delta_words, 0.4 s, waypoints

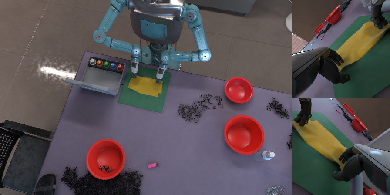R -167 1765 780, 0 100 -1, -26 -1 -96, 44, tips 15 17 124, 21 76 125, 4 76 125. L 18 1764 729, -1 100 -1, 27 1 96, 44, tips 15 -17 124, 21 -77 125, 4 -77 126. Base. Camera 1800, -5 95 31, 100 5 0

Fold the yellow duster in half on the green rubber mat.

R left 4 up 34 near 15 tipaway 0 close 1t500500500i500500500m500500500 L left 4 up 34 near 15 tipaway 0 open 1t500500500i500500500m500501500
